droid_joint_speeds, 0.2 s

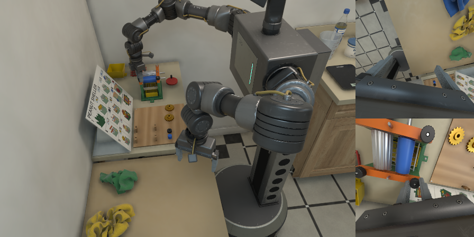R joints 96 44 -114 78 -71 8 102, 572 -420 144, 0 0 -100, -38 93 0, 24. L joints 137 49 -130 132 -69 20 -136, 400 340 313, 0 0 -100, 84 -54 0, 110. Torso joints 845. Base. Camera 508 874 1059, -7 -71 -70, -99 16 -6

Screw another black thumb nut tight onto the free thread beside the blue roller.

[-0.03, 0.02, 0.08, 0.00, -0.05, -0.03, 2.21, 1.00, 0.01, 0.00, 0.00, 0.00, 0.00, 0.01, 0.00, 0.00, -0.003, 0.000, 0.000, 0.00]
